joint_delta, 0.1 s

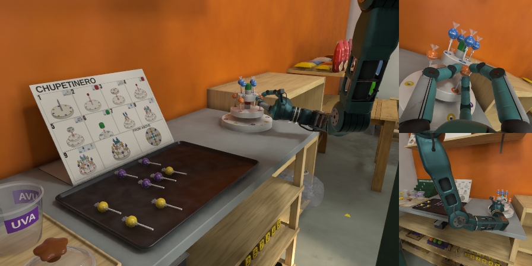R joints 34 8 71 104 -78 -18, 578 -115 946, 98 1 19, 2 -100 -7, 18, tips 0 -18 152, 15 9 152, -14 8 153. Torso joints 681. Base. Camera -341 796 1237, 79 -51 -33, -55 -84 -1

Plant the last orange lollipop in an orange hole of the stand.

R500500500500500500498 B500500500
